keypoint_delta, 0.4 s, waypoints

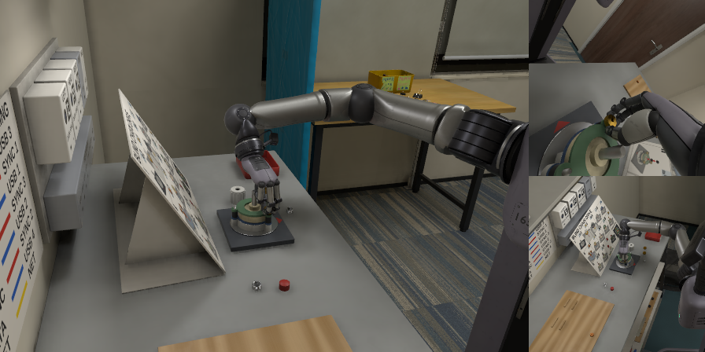R 23 474 823, 4 99 -11, 47 -12 -87, 6, tips 10 30 103, 22 52 105, 4 46 105, -9 35 47. Base. Camera 546, 2 43 90, 100 -4 0

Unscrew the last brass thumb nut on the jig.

R495500497509499497518500522t505517494i496485494m500492496r500501500 B500500500
